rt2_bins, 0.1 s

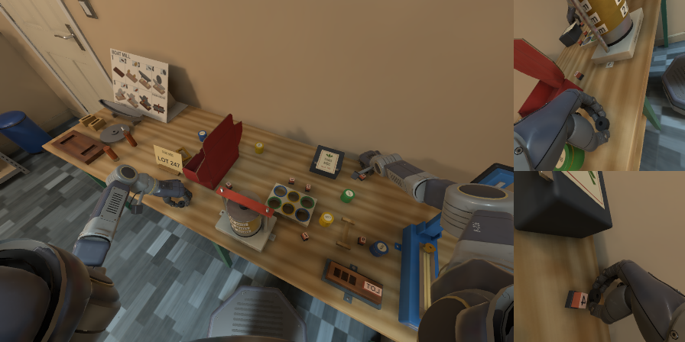R 680 -449 19, 13 -44 -89, 96 26 1, 23, tips 15 25 124, 24 63 126, 6 64 125, -10 40 66, -21 39 60. L 448 336 15, 0 0 -100, -39 92 0, 21, tips 16 -28 124, 24 -64 125, 6 -63 125, -10 -40 62, -21 -39 56. Base. Camera 107 7 713, 60 5 -80, 8 -100 0

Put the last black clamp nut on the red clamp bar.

0 128 128 128 128 128 128 241 129 134 126 128 125 127 128 126 127 128 128 128 128 128 128 128 128 128 128 128 128 241 128 127 128 128 128 128 128 129 127 128 128 127 128 128 128 128 128 128
